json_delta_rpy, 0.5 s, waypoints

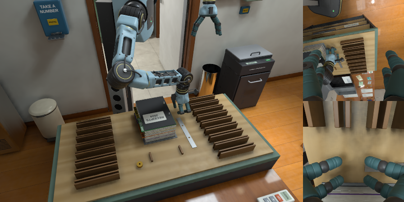R 324 -316 36, 0 0 -100, 44 -90 0, 33, tips 19 -24 110, 19 24 109, -19 25 109, -19 -24 110. L 418 -71 372, 5 -22 -97, 97 23 0, 112, tips 19 66 131, 19 -66 131, -19 -66 131, -19 66 131. Base. Camera 312 -1101 768, -14 75 -65, 99 16 -2

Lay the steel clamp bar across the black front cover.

{"right": {"position": {"x": 41.1, "y": -58.6, "z": 33.6}, "rotation": {"roll": 0.1, "pitch": 0.1, "yaw": 43.1}, "thumb": {"thumb_x": 0.0, "thumb_y": 0.5, "thumb_z": -0.1}, "index": {"index_x": 0.0, "index_y": 0.3, "index_z": 0.2}, "middle": {"middle_x": 0.0, "middle_y": 0.3, "middle_z": 0.2}, "ring": {"ring_x": 0.0, "ring_y": -0.2, "ring_z": 0.1}}, "left": {"position": {"x": 0.1, "y": 0.1, "z": -0.1}}}
